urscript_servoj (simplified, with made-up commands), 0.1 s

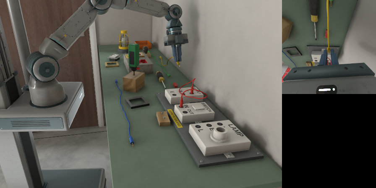R joints -36 44 -29 66 0 72 -93, 669 153 143, 11 -32 -94, 95 31 0, 10. Torso joints 466. Base. Camera 463 -960 482, 2 90 -43, 100 -2 -1
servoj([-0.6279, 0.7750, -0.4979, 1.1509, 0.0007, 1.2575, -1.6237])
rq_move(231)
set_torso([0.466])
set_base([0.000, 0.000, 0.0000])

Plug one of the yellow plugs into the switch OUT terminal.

servoj([-0.5303, 0.7381, -0.4765, 1.1870, 0.0847, 1.2655, -1.6112])
rq_move(255)
